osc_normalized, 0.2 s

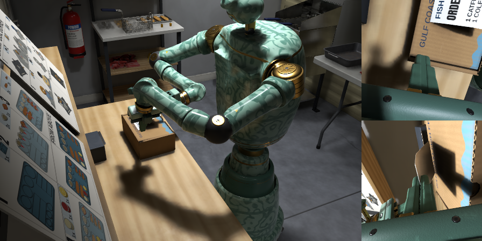R 426 -128 135, 97 7 -21, -21 -4 -98, 0. L 519 -17 145, 1 -34 -94, -100 -3 0, 0. Base. Camera 827 1051 867, -34 -78 -53, -91 41 0

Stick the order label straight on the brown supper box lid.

[-0.039, -0.005, -0.119, -0.007, -0.003, 0.006, 1.00, 0.000, 0.000, 0.000, 0.000, 0.000, 0.000, 1.00, 0.000, 0.000, 0.000]
